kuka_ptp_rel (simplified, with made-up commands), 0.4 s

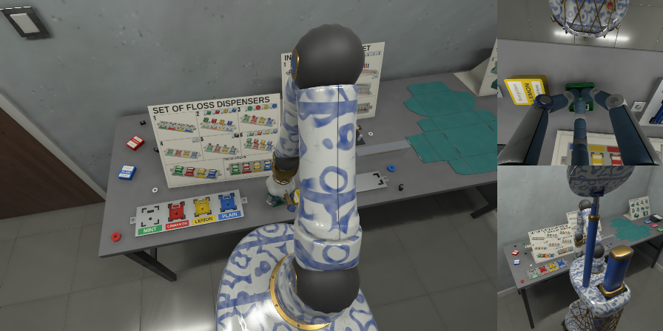R joints 5 37 0 137 -2 5 -68, 361 -25 24, 1 0 -100, 42 91 0, 3, tips 0 -9 146, 9 5 146, -7 4 146. Torso joints 569. Base. Head -10 57. Camera 10 139 801, 54 -10 -83, -17 -98 0

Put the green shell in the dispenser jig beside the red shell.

PTP_REL {A1 -11.22, A2 -8.36, A3 -3.18, A4 1.21, A5 8.15, A6 7.18, A7 0.94}
GRIP(0.0)
